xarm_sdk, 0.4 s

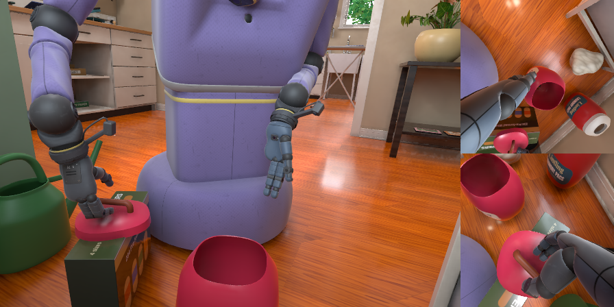R 326 -346 258, -65 37 -67, 67 -14 -73, 47, tips 17 11 106, 26 74 107, 7 74 107. L 432 -16 346, 60 -78 -18, 11 -14 98, 26, tips 51 -88 63, 26 -130 84, 7 -130 84. Camera 925 -277 537, -90 32 -30, 32 95 4
right.set_servo_cartesian([326.2, -345.8, 257.7, -132.6, -9.0, 68.4])
right.set_gripper_position(488)
right.move_thumb(17.0, 10.7, 105.6)
right.move_index(26.3, 73.7, 106.7)
right.move_middle(7.2, 73.7, 106.7)
left.set_servo_cartesian([432.1, -15.7, 346.2, 100.2, -0.1, 37.4])
left.set_gripper_position(269)
left.move_thumb(51.2, -88.2, 63.4)
left.move_index(26.3, -129.9, 84.5)
left.move_middle(7.2, -129.9, 84.5)

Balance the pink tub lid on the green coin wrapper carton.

right.set_servo_cartesian([346.2, -358.2, 326.7, -132.5, -9.0, 68.3])
right.set_gripper_position(513)
right.move_thumb(17.2, 7.5, 105.5)
right.move_index(26.3, 72.8, 106.4)
right.move_middle(7.2, 73.7, 105.7)
left.set_servo_cartesian([431.9, -15.5, 346.0, 100.2, -0.1, 37.4])
left.set_gripper_position(266)
left.move_thumb(51.6, -87.7, 63.7)
left.move_index(26.3, -130.4, 84.6)
left.move_middle(7.2, -129.6, 84.5)
